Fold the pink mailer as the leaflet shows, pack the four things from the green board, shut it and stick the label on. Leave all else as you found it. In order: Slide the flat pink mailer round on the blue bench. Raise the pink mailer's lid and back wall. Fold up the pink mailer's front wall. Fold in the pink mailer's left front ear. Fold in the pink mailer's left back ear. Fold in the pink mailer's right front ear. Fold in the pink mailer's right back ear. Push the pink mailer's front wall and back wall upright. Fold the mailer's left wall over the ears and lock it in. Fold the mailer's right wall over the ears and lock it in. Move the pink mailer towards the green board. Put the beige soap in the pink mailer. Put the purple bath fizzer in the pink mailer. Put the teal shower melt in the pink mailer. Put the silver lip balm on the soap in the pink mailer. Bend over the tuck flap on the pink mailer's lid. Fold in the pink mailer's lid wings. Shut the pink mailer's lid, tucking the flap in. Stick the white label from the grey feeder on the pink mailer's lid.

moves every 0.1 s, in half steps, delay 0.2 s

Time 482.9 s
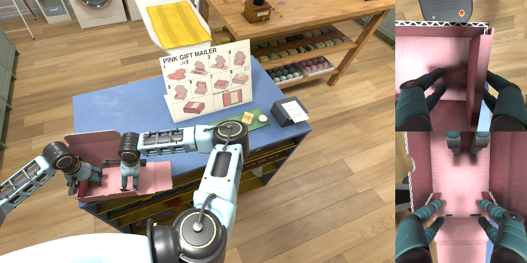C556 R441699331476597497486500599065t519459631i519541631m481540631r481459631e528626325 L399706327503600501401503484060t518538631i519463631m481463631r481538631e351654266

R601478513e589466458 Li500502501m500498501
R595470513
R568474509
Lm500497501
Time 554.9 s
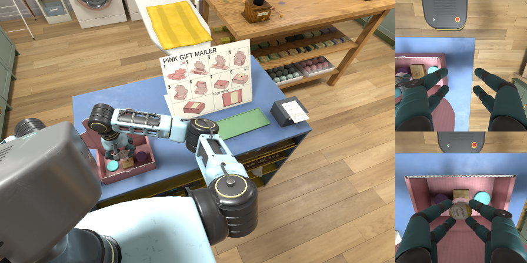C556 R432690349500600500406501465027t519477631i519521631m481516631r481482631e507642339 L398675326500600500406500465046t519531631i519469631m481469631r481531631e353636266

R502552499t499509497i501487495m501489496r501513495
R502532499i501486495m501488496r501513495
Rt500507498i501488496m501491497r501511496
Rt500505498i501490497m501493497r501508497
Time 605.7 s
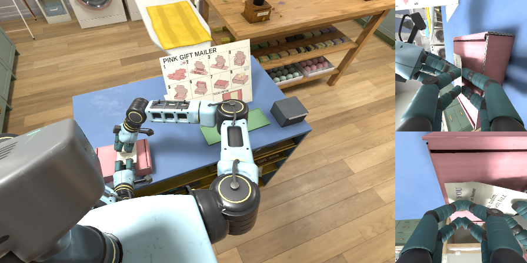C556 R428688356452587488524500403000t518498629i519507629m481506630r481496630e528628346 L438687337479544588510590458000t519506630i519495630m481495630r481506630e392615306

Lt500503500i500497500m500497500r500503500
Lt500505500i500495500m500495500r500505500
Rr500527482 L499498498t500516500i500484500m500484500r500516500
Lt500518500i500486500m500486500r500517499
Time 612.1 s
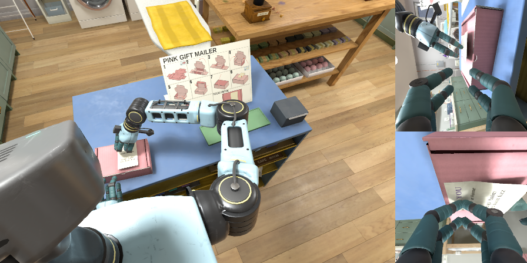C556 R429688356452587488524500403000t518498629i519507629m481506630r481496630e528628346 L429683316477521595505598480028t518522631i519478631m481478632r481522631e380669219

R507464483505500484500t500484502i500511501m500512501r500485501
R511472469510500472500i500512502m500512502r500486502e474458511
R515482461513500462500
R516492459515502455500
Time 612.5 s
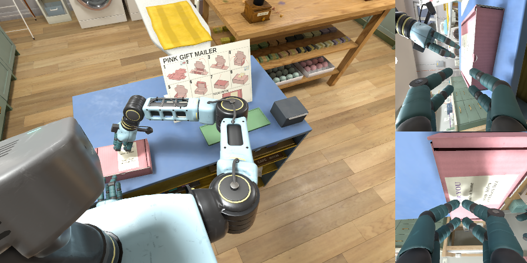C556 R429684356456589489524500403009t519487631i519512630m481512630r481489630e528626347 L429683317477521595505598480028t518522631i519478631m481478632r481522631e380669219

R517496456514502453500
R519498456514502453500m500501500
R518500458514500453500
R516510465513500462500
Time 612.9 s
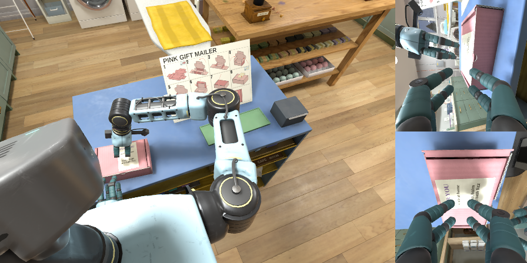C556 R432683349480598497523502403021t518481631i519519631m481518631r481482631e519618349 L429683316477521595505598480028t518522631i519478631m481478632r481522631e380669219

R510522473510500472500
R507534483
R506540492503500491500
R503538497
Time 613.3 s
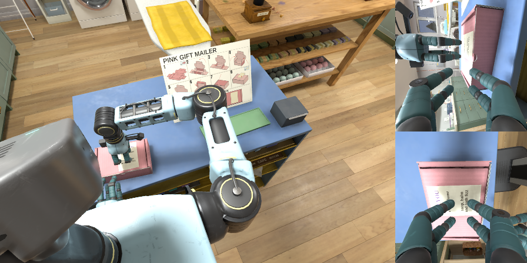C556 R434685345497600503523503403021t518481631i519519631m481519631r481481631e512616348 L429683316477521595505598480028t518522631i519478631m481478632r481522631e380669219

R504532499
R501520497
hold
hold
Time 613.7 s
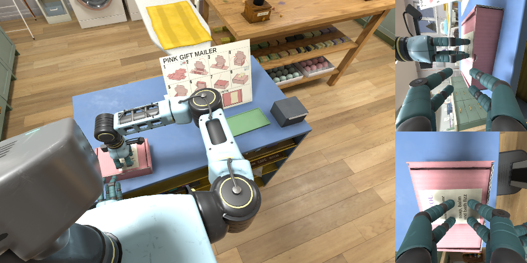C556 R435690344499600504524504403021t518481631i519519631m481519631r481481631e510619348 L429683316477521595505598480028t518522631i519478631m481478632r481522631e380669219

hold
R502488499t500494500i500507500m500507500r500494500
R504466501t500479500i500521500m500522500r500479500e503478503
R515446508501500502500t500475499i500526499m500526499r500474499
R534434514501500504500t500486500i500516500m500516500r500484500 L501498497
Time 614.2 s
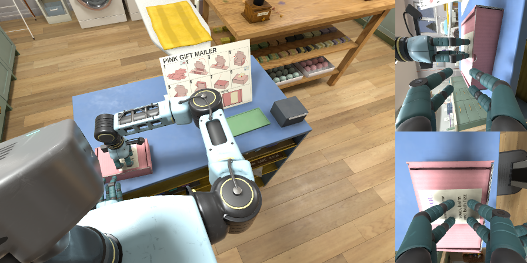C556 R435690344499600504524504403023t518481631i519519631m481519631r481481631e509619348 L429684316477521595505598480028t518522631i519478631m481478632r481522631e380669219

R564434529504500507500t500497500i500505500m500505500r500495500
R590438542506500511500m500499500
R608440553508500512500t500502500m500498500r500502500
R617444556508498512500
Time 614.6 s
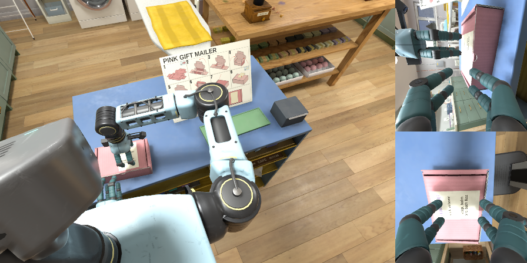C556 R440681347497600505524506403063t518461631i519540631m481540631r481460631e520613349 L429683316477521595505598480028t518522631i519478631m481478632r481522631e380669219

R620444557508498512500
R615446555508498512500e635480462
R585460540505500509500e597482468 Le496500508
R550476524
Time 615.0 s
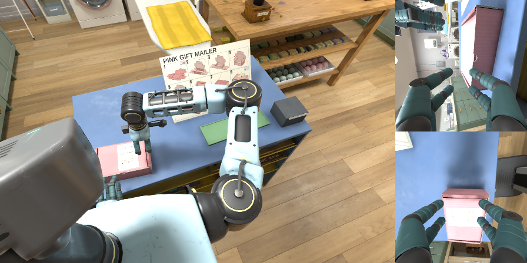C556 R455673355491599509524511403061t518462631i519539631m481539631r481462631e536610347 L429683316477521595505598480028t518522631i519478631m481478632r481522631e380669219

hold
hold
hold
hold
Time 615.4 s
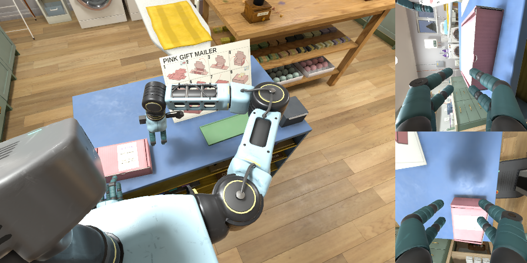C556 R466668360486598511523514404061t518462631i519539631m481539631r481462631e548608343 L429683316477521595505598480028t518522631i519478631m481478632r481522631e379669220

hold
hold
B496500500
B483500500
B467500500
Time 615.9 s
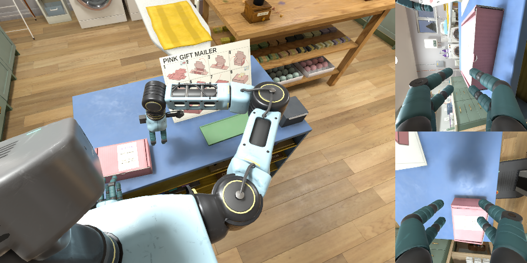C556 R466668360487599511523514404061t518462631i519539631m481539631r481462631e548608343 L429683316477521595505598480028t518522631i519478631m481478632r481522631e379669220

B456500500
B456500500
B465500500
B482500500
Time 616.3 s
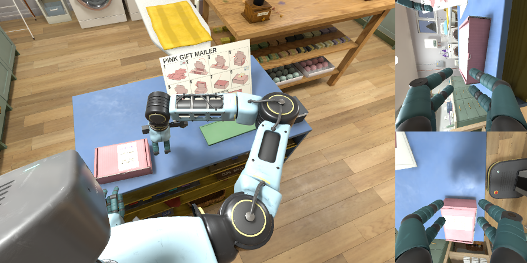C556 R472667344487598511523514404061t518462631i519539631m481539631r481462631e554608328 L435683301477520595505598480028t518522631i519478631m481478632r481522631e385668205

hold
hold
hold
hold
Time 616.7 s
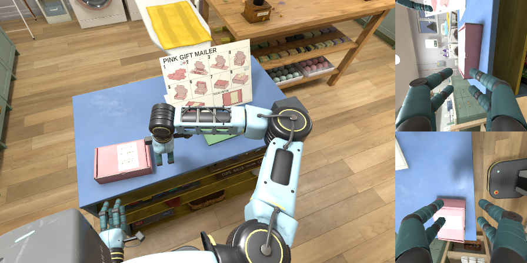C556 R473668341487599511523514404061t518462631i519539631m481539631r481462631e555608324 L436683297477521595505598480028t518522631i519478631m481478632r481522631e386669201

hold
hold
hold
hold
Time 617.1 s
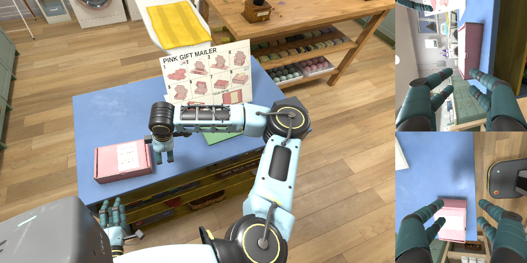C556 R473668341487598511523514404061t518462631i519539631m481539631r481462631e555608324 L436683297477521595505598480028t518522631i519478631m481478632r481522631e386669201

hold
hold
hold
hold
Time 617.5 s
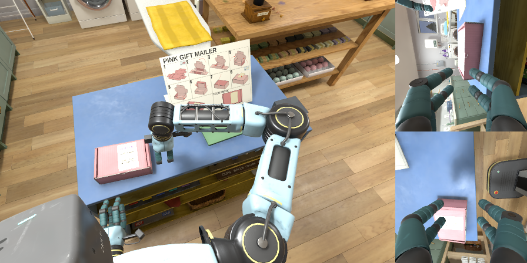C556 R473668341487599511523514404061t518462631i519539631m481539631r481462631e555608324 L436683298477521595505598480028t518522631i519478631m481478632r481522631e386669201

hold
hold
hold
hold
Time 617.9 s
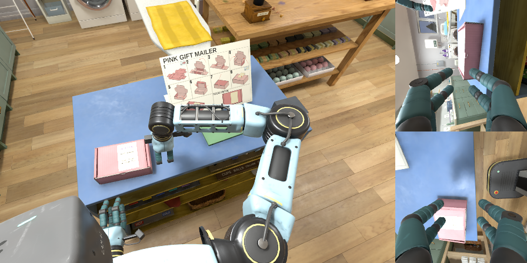C556 R473668341487599511523514404061t518462631i519539631m481539631r481462631e555608324 L436683298477521595505598480028t518522631i519478631m481478632r481522631e386669201

hold
hold
hold
hold
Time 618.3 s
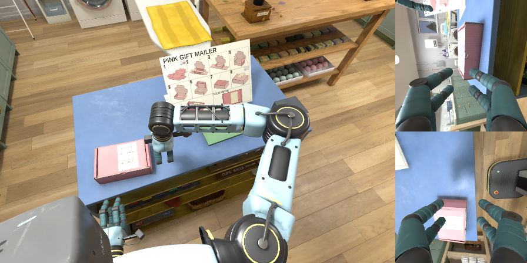C556 R473668341487599511523514404061t518462631i519539631m481539631r481462631e555608324 L436683297477521595505598480028t518522631i519478631m481478632r481522631e386669201

done
